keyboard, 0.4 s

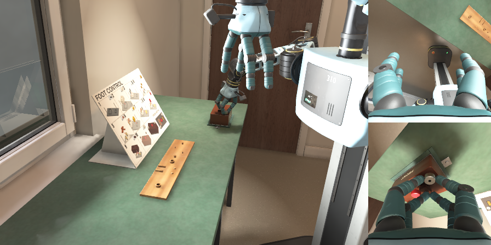R 197 536 1433, -20 95 23, -77 0 -64, 19, tips 18 -17 131, 19 18 131, -19 8 128, -19 -7 128. L 127 165 648, 0 100 0, -26 0 97, 112, tips 19 66 131, 19 -66 131, -19 -66 131, -19 66 131. Base. Camera 617, 1 39 92, 100 -2 0

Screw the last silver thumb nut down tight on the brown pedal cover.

R> a5 r9 s5 q21 z11 thumb 0 -5 0 index 0 3 0 middle 0 11 2 ring 0 -12 2
